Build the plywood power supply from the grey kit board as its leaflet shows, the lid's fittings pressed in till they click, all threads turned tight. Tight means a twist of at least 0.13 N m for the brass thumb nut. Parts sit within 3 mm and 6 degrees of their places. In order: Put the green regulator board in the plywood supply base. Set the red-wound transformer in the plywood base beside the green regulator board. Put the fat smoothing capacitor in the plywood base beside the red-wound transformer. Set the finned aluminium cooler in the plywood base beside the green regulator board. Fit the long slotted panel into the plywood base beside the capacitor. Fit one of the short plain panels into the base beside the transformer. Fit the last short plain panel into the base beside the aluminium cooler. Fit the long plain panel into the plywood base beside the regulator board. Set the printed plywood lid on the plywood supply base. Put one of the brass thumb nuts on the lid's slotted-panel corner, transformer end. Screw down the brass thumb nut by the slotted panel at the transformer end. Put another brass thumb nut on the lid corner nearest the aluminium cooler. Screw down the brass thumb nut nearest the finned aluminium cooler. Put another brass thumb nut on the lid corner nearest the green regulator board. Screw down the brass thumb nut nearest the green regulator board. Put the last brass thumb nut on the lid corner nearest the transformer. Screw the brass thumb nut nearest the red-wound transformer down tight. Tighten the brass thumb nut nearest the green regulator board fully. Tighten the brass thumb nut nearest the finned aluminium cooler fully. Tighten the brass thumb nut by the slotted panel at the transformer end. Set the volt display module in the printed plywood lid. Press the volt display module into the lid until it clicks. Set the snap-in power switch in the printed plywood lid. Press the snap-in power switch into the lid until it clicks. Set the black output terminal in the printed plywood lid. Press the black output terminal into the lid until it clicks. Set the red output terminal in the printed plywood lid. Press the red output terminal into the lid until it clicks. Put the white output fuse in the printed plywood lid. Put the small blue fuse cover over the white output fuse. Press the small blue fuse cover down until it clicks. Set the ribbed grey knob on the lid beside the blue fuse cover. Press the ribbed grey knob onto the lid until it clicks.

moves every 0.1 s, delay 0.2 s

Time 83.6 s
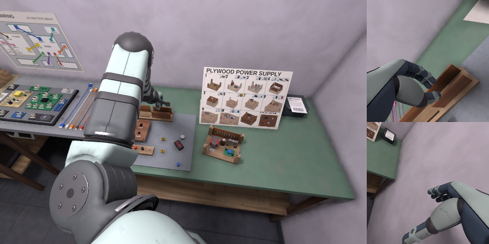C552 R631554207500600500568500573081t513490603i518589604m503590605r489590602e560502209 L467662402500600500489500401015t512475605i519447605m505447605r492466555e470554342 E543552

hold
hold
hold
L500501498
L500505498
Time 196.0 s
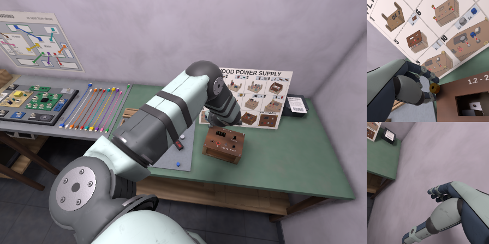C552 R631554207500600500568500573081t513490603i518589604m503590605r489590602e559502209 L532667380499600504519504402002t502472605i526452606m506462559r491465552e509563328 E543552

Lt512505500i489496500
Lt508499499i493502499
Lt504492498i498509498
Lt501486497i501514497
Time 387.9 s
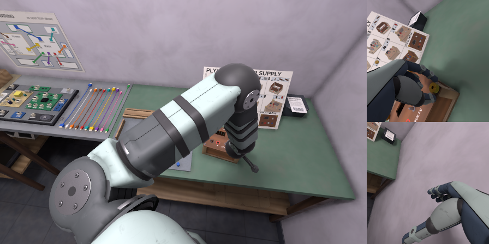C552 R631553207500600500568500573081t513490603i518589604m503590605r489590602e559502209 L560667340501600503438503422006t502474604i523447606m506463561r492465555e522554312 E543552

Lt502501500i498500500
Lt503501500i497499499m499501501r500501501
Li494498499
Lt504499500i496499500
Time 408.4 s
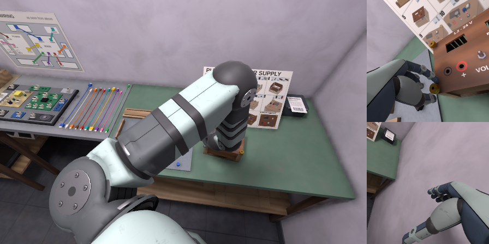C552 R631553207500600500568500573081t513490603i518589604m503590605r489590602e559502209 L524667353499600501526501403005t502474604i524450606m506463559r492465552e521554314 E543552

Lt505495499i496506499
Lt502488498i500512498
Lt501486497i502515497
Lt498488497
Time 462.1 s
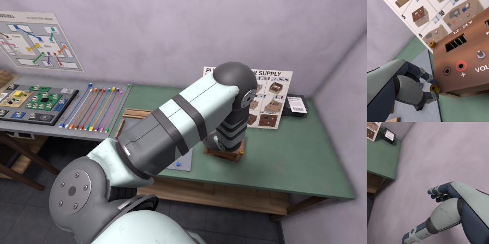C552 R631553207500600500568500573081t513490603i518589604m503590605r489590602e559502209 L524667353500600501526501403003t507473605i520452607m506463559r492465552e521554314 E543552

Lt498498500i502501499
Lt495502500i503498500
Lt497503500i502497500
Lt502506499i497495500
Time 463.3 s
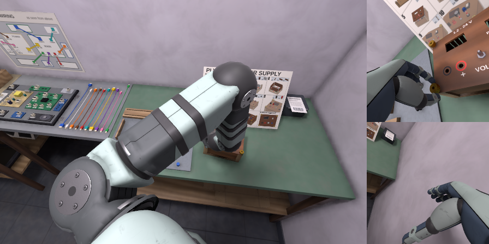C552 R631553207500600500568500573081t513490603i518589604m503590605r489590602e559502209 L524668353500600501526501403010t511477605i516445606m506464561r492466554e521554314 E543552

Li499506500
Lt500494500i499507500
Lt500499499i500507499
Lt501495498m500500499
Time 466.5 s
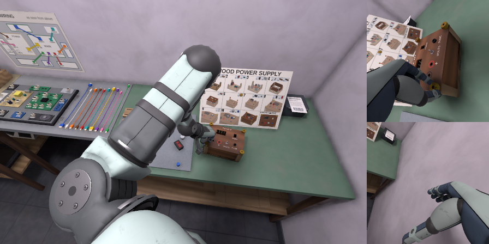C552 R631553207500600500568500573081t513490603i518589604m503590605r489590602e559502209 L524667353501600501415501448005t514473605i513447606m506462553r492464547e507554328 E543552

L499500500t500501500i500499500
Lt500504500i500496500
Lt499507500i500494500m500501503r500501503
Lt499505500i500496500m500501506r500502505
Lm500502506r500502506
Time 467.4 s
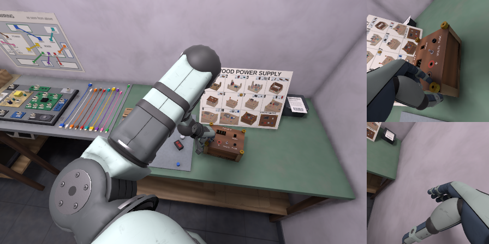C552 R631553207500600500568500573081t513490603i518589604m503590605r489590602e559502209 L524668353501600501415501448015t513480605i513441606m506464559r492466553e507554328 E543552

L499493499
L499486500
L499482500
L499485499
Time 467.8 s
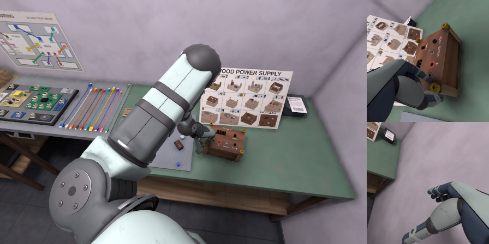C552 R631553207500600500568500573081t513490603i518589604m503590605r489590602e559502209 L524666353501600501415501448015t513480605i513441606m505464562r492467555e507553328 E543552

L499489499
hold
L499498500
hold
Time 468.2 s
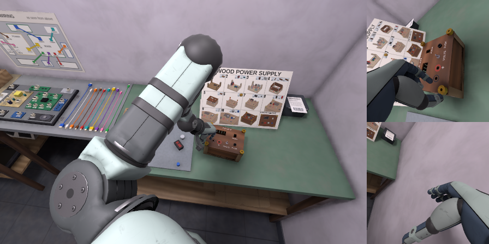C552 R631553207500600500568500573081t513490603i518589604m503590605r489590602e559502209 L524660353501600501415501448015t513480605i513441606m505464562r492467555e506548326 E543552

hold
hold
Lt499504501i499494501
Lt499514501i499484501
Lt499524500i499475499
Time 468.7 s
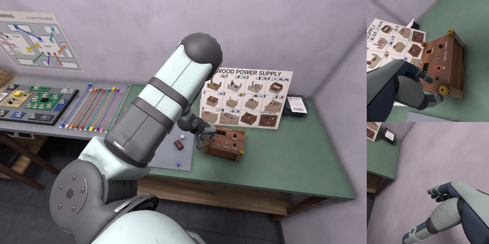C552 R631553207500600500568500573081t513490603i518589604m503590605r489590602e559502209 L524660353501600501415501448015t513480605i513441606m505464562r492467555e506547326 E543552

Lt500526498i500476497
hold
hold
hold
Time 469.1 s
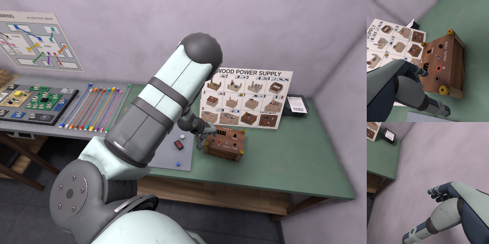C552 R631553207500600500568500573081t513490603i518589604m503590605r489590602e559502209 L524660353501600501415501448053t512504605i512415605m505464562r492467555e506547326 E543552

hold
L499500499500498500500t500494501i500502501
L499500499500495500500t500491499i500506502
L500500499500488500500t500488494i500509499
L500499500500481500500t500488489i500511495
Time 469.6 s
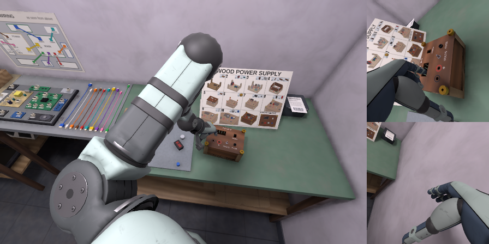C552 R631553207500600500568500573081t513490603i518589604m503590605r489590602e559502209 L524660353501600501415501447059t513509604i512411604m505464562r492467555e506547326 E543552

L500500499500475500500t500489488i500510490
L499500499500472501500t500490491i500509487
L499500498500470501500t501490495i501509491
L499500499501470500500t501490498i501510495
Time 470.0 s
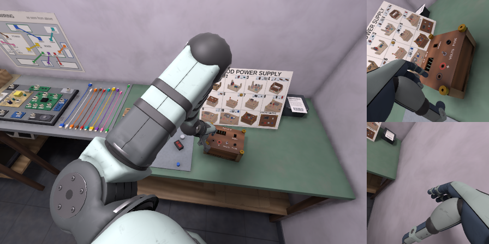C552 R631553207500600500568500573081t513490603i518589604m503590605r489590602e559502209 L525660353501600500431501428036t513493595i513425600m505464562r492467555e510546321 E543552

L499500500501472500500t500495500i501510499
L499500500500476500500t500498500i500505500e506502494
L499500500500484500500i500504500
L498500501500492500500i500502500e499501502
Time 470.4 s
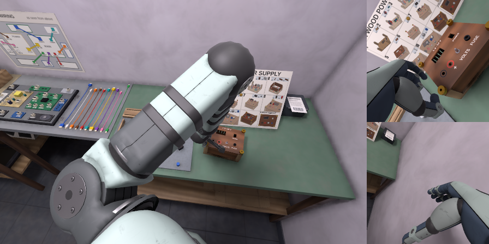C552 R631553207500600500568500573081t513490603i518589604m503590605r489590602e559502209 L524661353500600500466500406019t514483590i514437591m505464562r492467555e518545313 E543552

L498500500500497500500t500499500
Lt500501500
Lt500497499i500503499m500500499
Lt500499500i500501500m500499500
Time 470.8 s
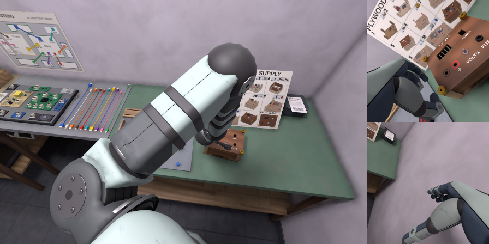C552 R631553207500600500568500573081t513490603i518589604m503590605r489590602e559502209 L525661352500600500481500402017t513482590i514441592m505464562r492467555e518546313 E543552

L499500500i500501500
L499503500t501499500i500499500m500500501
L499508500i500499500
L499516500
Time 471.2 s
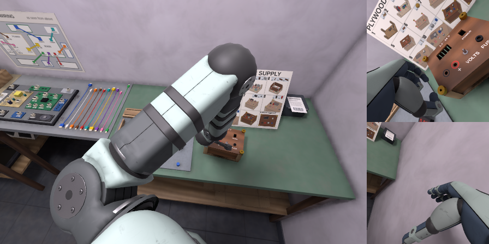C552 R631553207500600500568500573081t513490603i518589604m503590605r489590602e559502209 L525661353500600500481500402015t513481590i514442591m505463562r492467555e518546313 E543552

L499521500500499500500
L499517500
L499510500
hold
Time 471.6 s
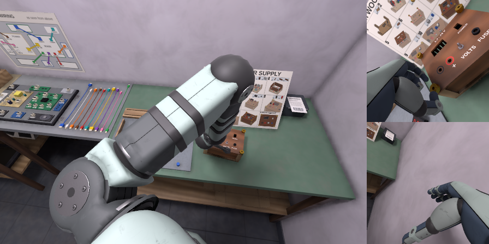C552 R631553207500600500568500573081t513490603i518589604m503590605r489590602e559502209 L525668353500600500482500402015t514480590i514442591m505464563r492467555e519551315 E543552

hold
hold
hold
L499500500t500499500i500501500
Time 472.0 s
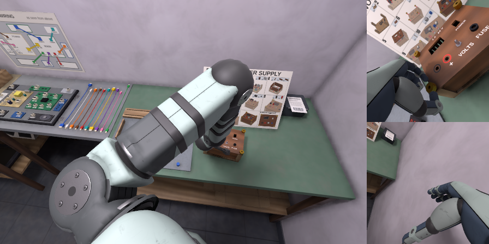C552 R631553207500600500568500573081t513490603i518589604m503590605r489590602e559502209 L525670353500600500482500402015t514480590i514442591m505464563r492467555e520554315 E543552

Lt500496500i500505500
hold
Lt500496500i500505500
Li500505500
Li500505500
Lt500498500i501505500
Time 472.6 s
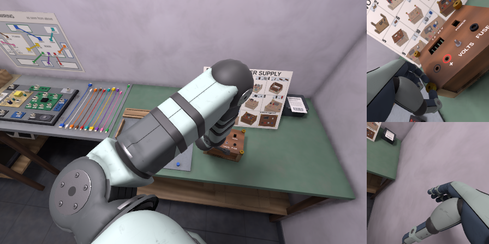C552 R631553207500600500568500573081t513490603i518589604m503590605r489590602e559502209 L525670353500600500482500402009t514476590i515446591m505464563r492467555e520554315 E543552

Lt500497501i500499500
Lt500501500i500501499
Lt501497498i501505497m500500499
Lt501493496i502510495m500500497r500500498
Lt501491496i502511495
L499500499500502500500m500500497r500500497
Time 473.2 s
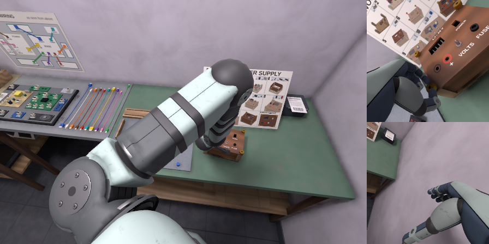C552 R631553207500600500568500573081t513490603i518589604m503590605r489590602e559502209 L525670353500600500482500402005t515474590i515449592m505464562r492467555e520554315 E543552

L499500499500513500500t501490495i502512494m500500497
L499500499500524500500r500500498
L499501499500530500500m500500497r500500498
L499501499500530500500r500500498
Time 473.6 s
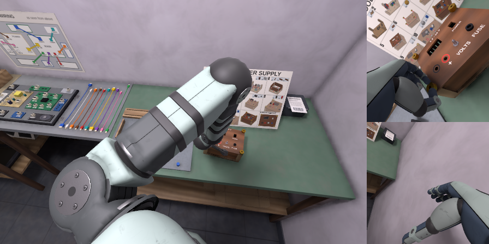C552 R631553207500600500568500573081t513490603i518589604m503590605r489590602e559502209 L525670353500600500470500405005t516474590i515449592m505464558r492467552e519554316 E543552

L499501498500523500500
L499501498500515500500t498490495m500500498r500499498
L499500498499512500500
L499499499500495500500
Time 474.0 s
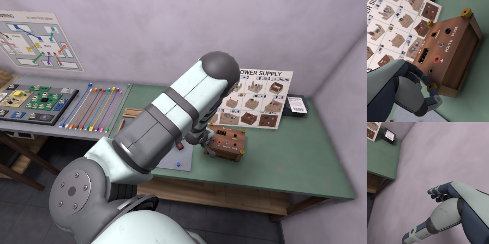C552 R631553207500600500568500573081t513490603i518589604m503590605r489590602e559502209 L525669353500600501438500422005t518474590i515449592m505464556r492467550e515554321 E543552

Lm500499498r500499498
hold
hold
L499500500
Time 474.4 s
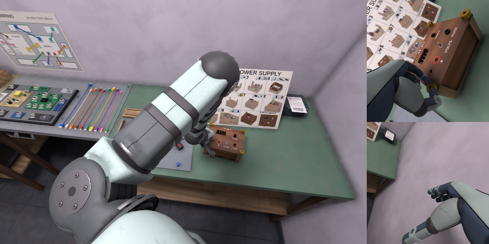C552 R631553207500600500568500573081t513490603i518589604m503590605r489590602e559502209 L525669353500600501440500420006t516474590i515449592m505463554r492465548e514553321 E543552

Lt499495498i501507497
Lt500499500i500500501
Lt500501500i500499500
hold
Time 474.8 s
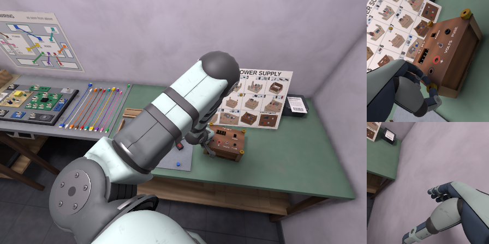C552 R631553207500600500568500573081t513490603i518589604m503590605r489590602e559502209 L525669353500600501440500420006t516474590i515449592m505462553r492465547e515553321 E543552

Lt500502500i500498500
Lt500502500i500498500
Lt499505500i499494500m500500501r500500501
Li499494499m500501504r500501504
Lt498503500m500502506r500501506
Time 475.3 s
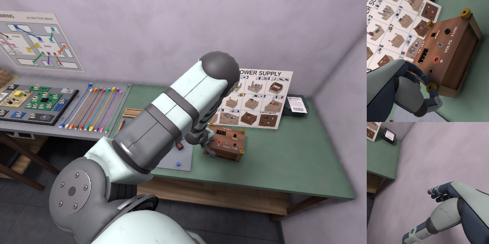C552 R631553207500600500568500573081t513490603i518589604m503590605r489590602e559502209 L525670353499600501440500420009t516476590i515447592m505462553r492465547e515554321 E543552

Lm500501506r500502505
Lm500500505r500500504
Lm500499504r500500503
hold
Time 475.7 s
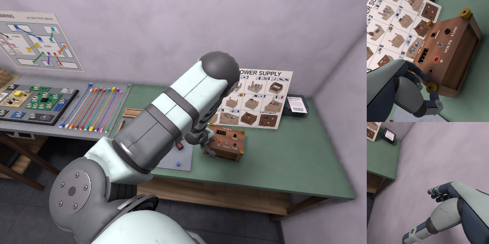C552 R631553207500600500568500573081t513490603i518589604m503590605r489590602e559502209 L525670353499600501440500420014t515480590i514441592m505464559r492467553e515554321 E543552

hold
L499499499500496500500
L498500499500489500500
L498500499500477500500
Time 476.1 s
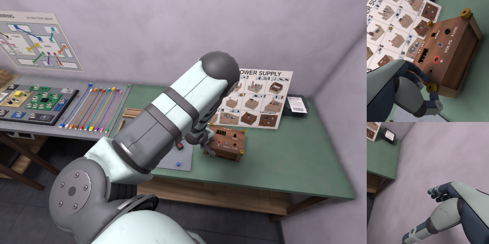C552 R631553207500600500568500573081t513490603i518589604m503590605r489590602e559502209 L525670353499600501440500420015t514480590i514441592m505463562r492466555e515554321 E543552

L498500499500468500500
L499499500500473500500
L499500500500483499500
L498500500500492499500
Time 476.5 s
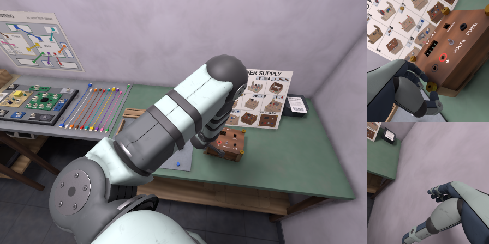C552 R631553207500600500568500573081t513490603i518589604m503590605r489590602e559502209 L524670353499600500471500404015t514480590i514441592m505463562r492466555e518553318 E543552

L498500500501497500500
hold
L499500500500500500500
hold
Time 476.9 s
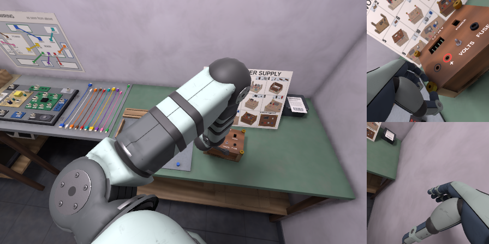C552 R631553207500600500568500573081t513490603i518589604m503590605r489590602e559502209 L524670353500600500482500402015t514480590i514441592m505463562r492466555e519554316 E543552

hold
Lt500499500i500502500
Lt500495500i501505500
hold
Li501505500
Li500505500
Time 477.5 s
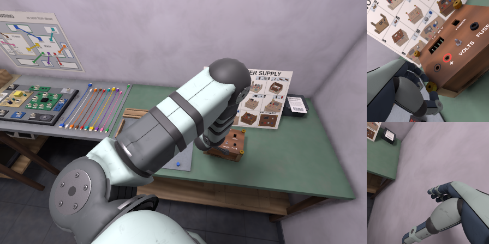C552 R631553207500600500568500573081t513490603i518589604m503590605r489590602e559502209 L524670353500600500482500402013t514479590i514443592m505463562r492466555e519554316 E543552

Lt500499500i500505500
Lt500503500i500503500
Lt500495497i501507496m500500499r500500499
Lt502486493i503514491m500500497r500500498
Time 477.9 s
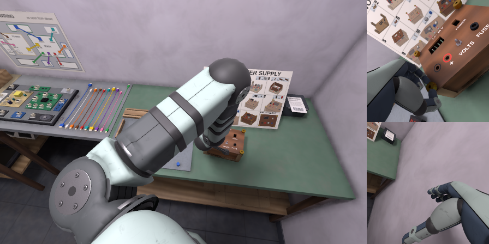C552 R631553207500600500568500573081t513490603i518589604m503590605r489590602e559502209 L524670353500600500481500402007t514476590i515449592m505463562r492466555e519554316 E543552

Lt502483491i504516489
L499499499500501500500t502484492m500500497r500500498
L499499499500507500500t502481491i504519488m500500497r500500498
L499499499500513500500t503480489i505521486r500500498
L499500499500517500500t502482490i505519487m500500497r500500498
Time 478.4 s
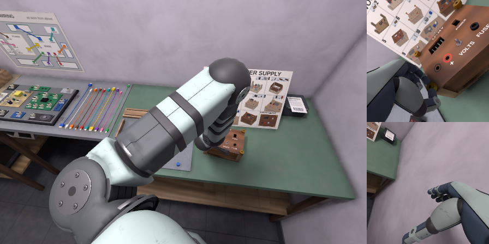C552 R631553207500600500568500573081t513490603i518589604m503590605r489590602e559502209 L524670353500600500481500402005t515474590i515449592m505463559r492466553e519554316 E543552

L499501499500518500500t501483491i504519487r500500498
L500501499499517499500t500482490i504519486m500500498r500500498
L500501499499517500500t500480488i505521484m500500498r500500498
L500501499500517500500m500500498r500499498
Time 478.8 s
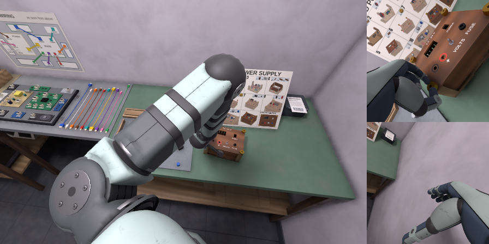C552 R631553207500600500568500573081t513490603i518589604m503590605r489590602e559502209 L524670353500600500460500408005t517474590i515449592m505463556r492466551e517553319 E543552

L500501498500517500500m500499498
L500501498500513500500t498481488r500499499
L500501498499509499500
L500501498499507499500
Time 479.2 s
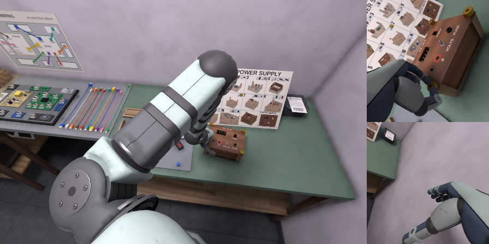C552 R631553207500600500568500573081t513490603i518589604m503590605r489590602e559502209 L524670353500600500439500421005t518473590i515449592m505463554r492465548e514554322 E543552

L500501498500506500500r500499499
L500501498500506500500
L499499499500500500500
hold
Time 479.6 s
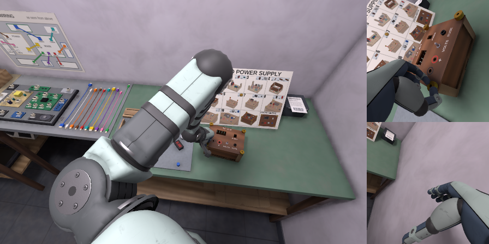C552 R631553207500600500568500573081t513490603i518589604m503590605r489590602e559502209 L524670353500600500431500428005t518473590i515449592m505462553r492465548e512554324 E543552

hold
hold
hold
Lt499483491i505519486
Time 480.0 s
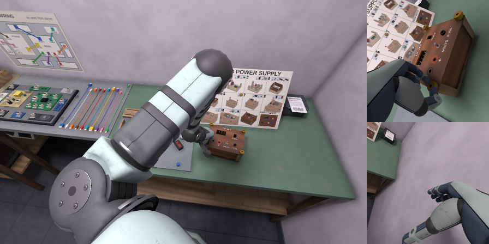C552 R631553207500600500568500573081t513490603i518589604m503590605r489590602e559502209 L524670353500600500431500427005t518473590i515449593m505462553r492464547e512554324 E543552

Lt499493496i502509495
Lt500501500i500500501
Li500499500
Lt500501500
L499500499t500502500i500499499
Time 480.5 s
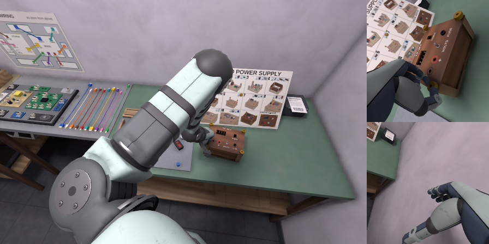C552 R631553207500600500568500573081t513490603i518589604m503590605r489590602e559502209 L524669353500600500431500427006t518474590i515449593m505462553r492464547e512554324 E543552

Lt500503500i500498499
Lt499506500i499493499m500501502r500501502
Lt498505500i499492499m500501505r500501504
Lt497503500i499495499r500502505
Li500499500m500500505r500501505
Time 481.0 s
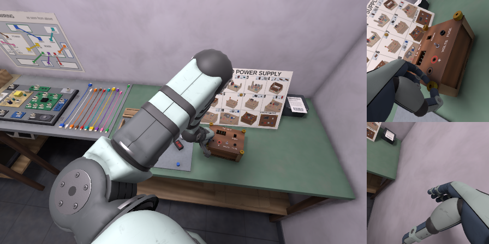C552 R631553207500600500568500573081t513490603i518589604m503590605r489590602e559502209 L524670353500600500431500428010t518477590i515445592m505462553r492464547e512554324 E543552

Li500501500m500500505r500501504
Lt499500500r500500503
Li500501500r500500502
Lm500500501
